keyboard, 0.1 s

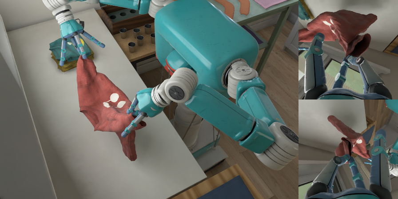R -236 683 735, 40 72 -57, 42 -69 -59, 0, tips 0 -3 124, 83 0 119, 0 8 128, -83 0 119. L -47 676 476, -61 77 16, 75 63 -20, 0, tips 0 2 123, 75 0 122, 0 -5 127, -83 0 119. Base. Camera 1799, 1 79 61, 100 -1 0

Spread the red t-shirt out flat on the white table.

R> a6 r9 w10 e1 L> a7 r9 s1
